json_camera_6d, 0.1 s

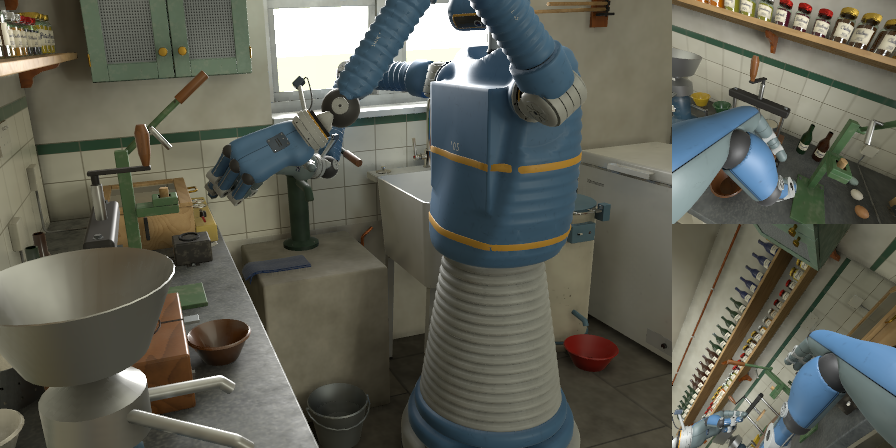R -166 -200 1887, -1 23 -97, -97 -24 -5, 154, tips 26 -17 196, 37 167 199, 7 168 200, -22 168 194. L -243 -81 1352, -53 53 66, 64 -25 73, 22, tips 26 -41 198, 28 -108 200, 11 -70 120, -18 -64 107. Camera 637, -4 -95 -30
{"right": {"position": [-0.166, -0.200, 1.887], "rotation": [0.248, -0.942, -0.225, -0.969, -0.244, -0.049], "gripper": 0.154, "thumb": [0.026, -0.017, 0.196], "index": [0.037, 0.167, 0.199], "middle": [0.007, 0.168, 0.200], "ring": [-0.022, 0.168, 0.194]}, "left": {"position": [-0.243, -0.081, 1.352], "rotation": [-0.552, -0.807, 0.209, 0.641, -0.250, 0.726], "gripper": 0.022, "thumb": [0.026, -0.041, 0.198], "index": [0.028, -0.108, 0.200], "middle": [0.011, -0.070, 0.120], "ring": [-0.018, -0.064, 0.107]}}

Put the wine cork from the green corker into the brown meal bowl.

{"right": {"position": [-0.164, -0.196, 1.891], "rotation": [0.243, -0.943, -0.227, -0.970, -0.238, -0.047], "gripper": 0.154, "thumb": [0.026, -0.017, 0.196], "index": [0.037, 0.167, 0.199], "middle": [0.007, 0.168, 0.200], "ring": [-0.022, 0.168, 0.194]}, "left": {"position": [-0.298, -0.087, 1.370], "rotation": [-0.545, -0.788, 0.288, 0.721, -0.264, 0.641], "gripper": 0.023, "thumb": [0.026, -0.040, 0.198], "index": [0.027, -0.109, 0.200], "middle": [0.011, -0.070, 0.120], "ring": [-0.018, -0.065, 0.107]}}
